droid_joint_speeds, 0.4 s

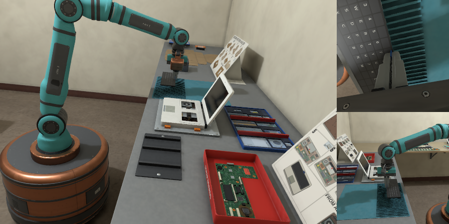R joints -86 8 97 0 75 107, 106 667 65, 0 0 -100, 36 93 0, 1. Camera 1367 155 478, -84 33 -43, 32 94 9

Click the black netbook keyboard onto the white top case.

[0.34, 0.04, -0.05, 0.00, 0.01, -0.34, 1.00]
